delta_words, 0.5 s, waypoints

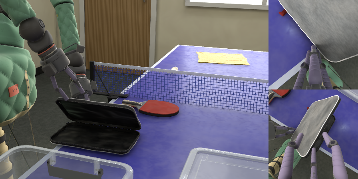R -189 391 1185, 52 85 9, 64 -31 -70, 63. L -165 539 1316, 28 77 -58, -50 -39 -77, 15. Camera 567, 1 31 95, 100 -2 0

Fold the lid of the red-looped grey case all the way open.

R right 28 up 39 away 98 tipnear 6 tipleft 2 close 3 L right 7 up 20 away 7 tipaway 0 open 1
